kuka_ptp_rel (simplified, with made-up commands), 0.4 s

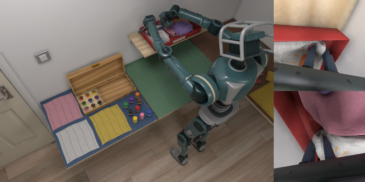R joints 89 1 -78 33 79 -68 -58, 713 -36 377, 41 22 -89, -91 7 -40, 20. L joints 90 1 -79 23 88 -69 -78, 719 64 376, 35 -28 -89, 92 -8 39, 20. Torso joints 510. Base. Camera -281 907 1570, 43 -32 -84, -58 -82 2

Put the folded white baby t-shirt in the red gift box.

R: PTP_REL {A1 -0.05, A2 0.49, A3 -0.07, A4 0.96, A5 -0.36, A6 0.58, A7 0.50}
L: PTP_REL {A1 -0.04, A2 0.57, A3 -0.20, A4 1.25, A5 -0.39, A6 0.60, A7 0.62}
